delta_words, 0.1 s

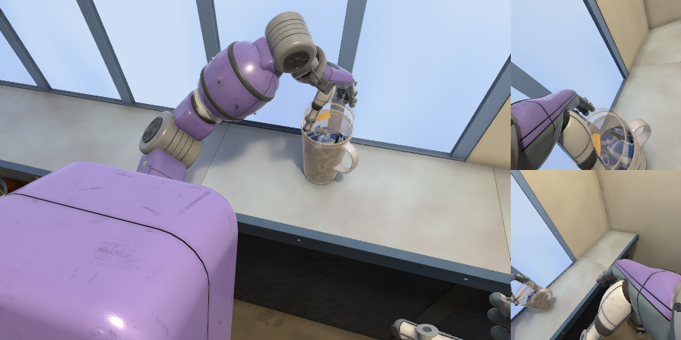R 171 336 86, -35 66 66, 94 27 23, 96, tips 15 -12 123, 21 106 124, 4 106 125, -13 107 122. L 133 479 530, 0 100 0, -81 0 -59, 96, tips 15 15 122, 21 -109 123, 4 -109 123, -13 -104 122. Camera 677, -4 78 63, 100 5 0

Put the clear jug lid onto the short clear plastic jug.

R right 0 L right 0 tipaway 0 close 2t500494502i500506502r500500500
